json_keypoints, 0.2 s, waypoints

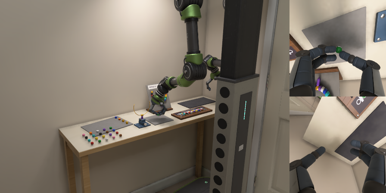R 276 -339 937, 7 -4 -100, 79 61 3, 60, tips 0 -39 137, 12 38 139, -12 38 139. L 347 191 839, 8 -11 -99, 48 88 -6, 5, tips 0 12 129, 12 -12 131, -12 -9 130. Base. Camera -921 1343 1487, 74 -61 -29, -63 -77 -1
{"right": {"points": [267.9, -334.4, 1056.3, 244.5, -363.9, 935.6, 307.4, -314.8, 937.8], "thumb": [0.0, -39.2, 137.4], "index": [11.5, 37.8, 138.8], "middle": [-11.5, 37.8, 138.6]}, "left": {"points": [336.8, 204.2, 957.9, 352.9, 201.7, 838.3, 340.8, 179.7, 839.8], "thumb": [0.0, 11.8, 128.6], "index": [11.5, -11.8, 130.7], "middle": [-11.5, -9.2, 129.8]}, "base": [0.0, 0.0, 0.000]}

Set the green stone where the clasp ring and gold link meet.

{"right": {"points": [268.0, -334.6, 1056.3, 244.6, -363.9, 935.6, 307.5, -314.9, 937.8], "thumb": [0.0, -39.1, 137.4], "index": [11.5, 37.7, 138.9], "middle": [-11.5, 37.5, 138.6]}, "left": {"points": [331.3, 183.5, 964.5, 346.4, 179.0, 845.0, 334.7, 160.0, 846.3], "thumb": [0.0, 10.4, 127.9], "index": [11.5, -9.1, 129.6], "middle": [-11.5, -9.2, 129.9]}}
